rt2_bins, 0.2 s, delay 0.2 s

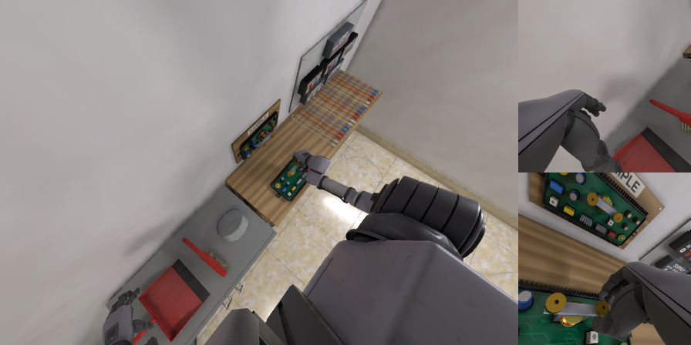R 300 -491 900, -1 -1 -100, 90 -43 -1, 30, tips 15 24 124, 22 69 126, 5 69 125, -11 40 66, -27 37 59. L 344 372 1114, 6 7 -100, -98 17 -4, 96, tips 15 12 123, 26 -105 124, 5 -106 125, -16 -106 122, -40 -102 103. Base. Camera 197 -42 1805, 24 -27 -93, -75 -66 0

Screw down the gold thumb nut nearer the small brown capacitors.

0 127 128 128 128 130 179 174 128 128 128 128 128 128 128 128 128 128 128 128 128 128 128 128 128 128 128 128 128 0 128 128 128 128 128 128 128 128 128 128 128 128 128 128 128 128 128 128
